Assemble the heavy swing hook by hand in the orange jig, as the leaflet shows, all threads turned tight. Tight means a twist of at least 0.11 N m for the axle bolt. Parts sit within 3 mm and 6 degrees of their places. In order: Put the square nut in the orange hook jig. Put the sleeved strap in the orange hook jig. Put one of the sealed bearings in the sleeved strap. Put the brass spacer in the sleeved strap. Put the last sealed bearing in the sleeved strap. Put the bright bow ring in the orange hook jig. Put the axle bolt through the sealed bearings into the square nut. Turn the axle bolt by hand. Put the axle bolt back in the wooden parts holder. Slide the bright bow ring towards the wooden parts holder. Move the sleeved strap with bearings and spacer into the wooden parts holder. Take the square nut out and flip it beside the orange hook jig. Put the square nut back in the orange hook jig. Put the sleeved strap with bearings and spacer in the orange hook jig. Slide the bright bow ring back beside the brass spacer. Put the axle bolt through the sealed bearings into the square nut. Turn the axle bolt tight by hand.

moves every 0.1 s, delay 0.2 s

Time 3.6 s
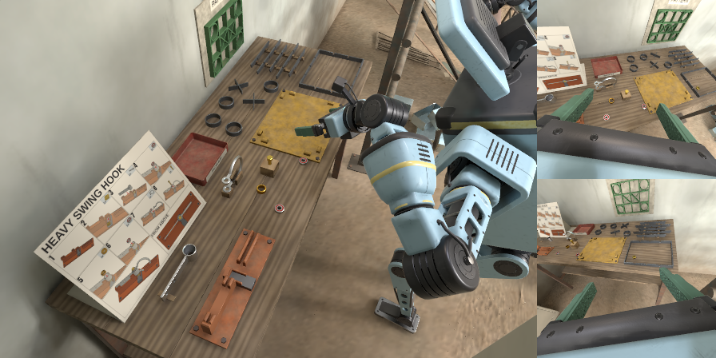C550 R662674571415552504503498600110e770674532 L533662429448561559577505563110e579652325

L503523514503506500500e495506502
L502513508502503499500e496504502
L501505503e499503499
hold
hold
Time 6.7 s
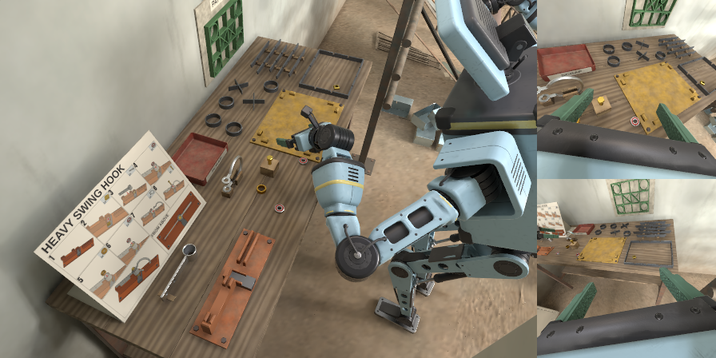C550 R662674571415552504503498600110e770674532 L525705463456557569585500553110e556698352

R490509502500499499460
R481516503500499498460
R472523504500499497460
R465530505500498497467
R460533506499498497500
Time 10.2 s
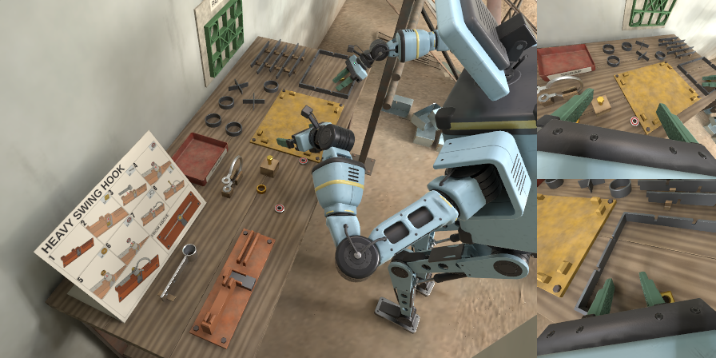C550 R576748585430571490486500599044e689691578 L525705463457557569585500553110e556698352

hold
R500501500500500500460
R500501500500500500460
R500501499499500499464
hold
R499501498
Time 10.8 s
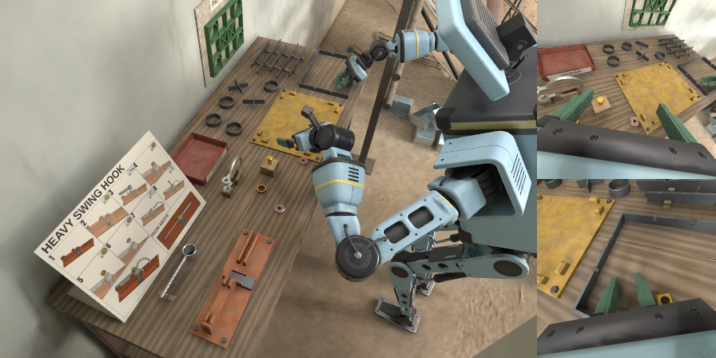C550 R576749585430571491487499599022e688691578 L525705463457557569585500553110e556698352

hold
hold
hold
hold
R499501499500500500540
R499501499500500500540
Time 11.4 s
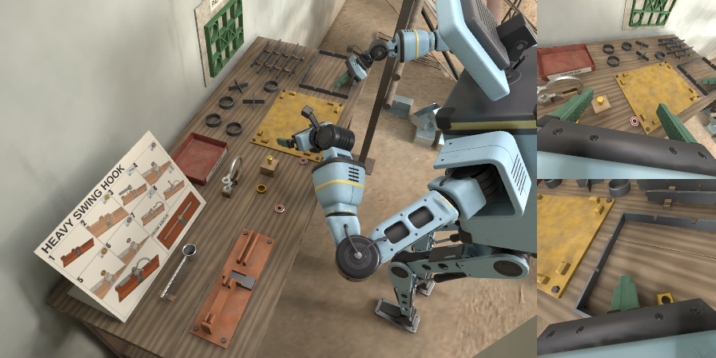C550 R576749585430571490487500599000e688691578 L525705463457557569585500553110e556698352

R499501501500500500540
L499500501
hold
hold
R500501501
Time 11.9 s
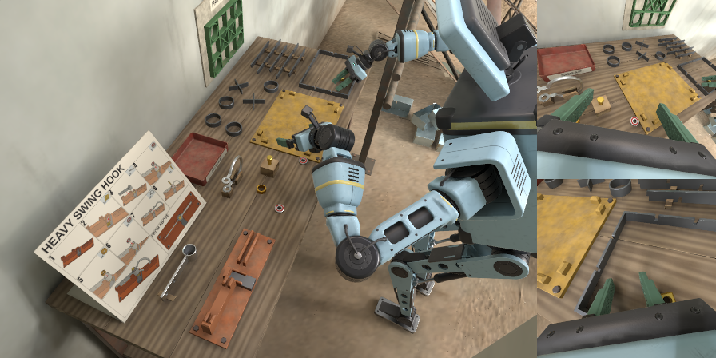C550 R576749584430571490486500599044e688691578 L525705463456557569585500553110e556698352

R502498501
R505495501 L500500500
R508489501
R510486502
R508488501
R506492501
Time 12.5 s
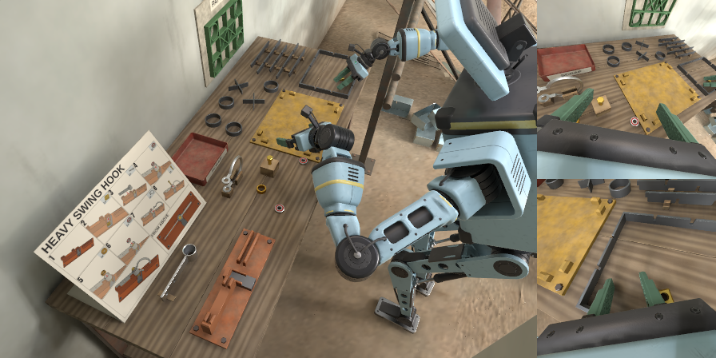C550 R578747585430571490487500599045e690690578 L525705463457557569585500553110e556698352

R503496500
hold
hold
R503498503
R506496507
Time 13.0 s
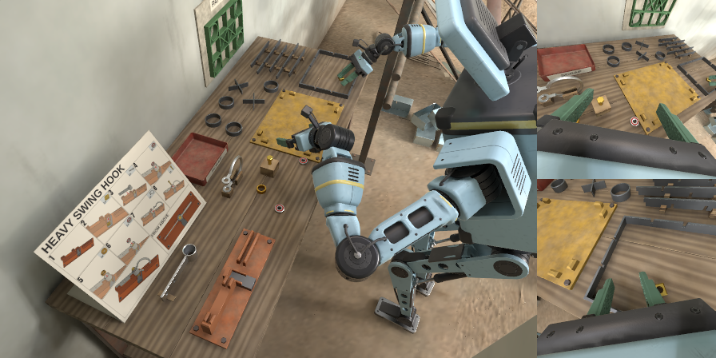C550 R581743585430571490487500599045e694688579 L525705463457557569585500553110e556698352

R511494513500499501500
R515491518
R519489523500499500500
R520489524
R514496521501499500500
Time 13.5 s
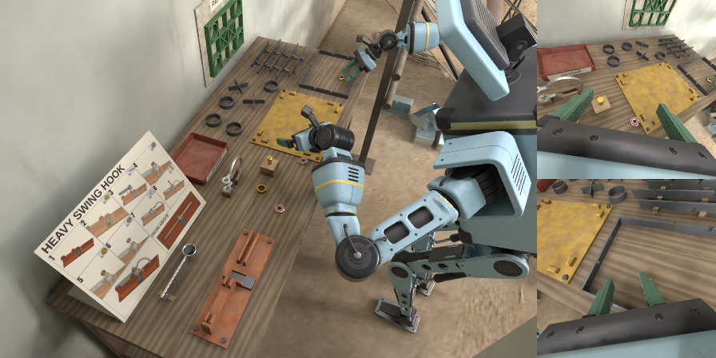C550 R586740591430571490486500599045e698687579 L525705463457557569585500553110e556698352

R505503515e499499500
R498508508e494501500
R495507503e494502500
R497505500
hold
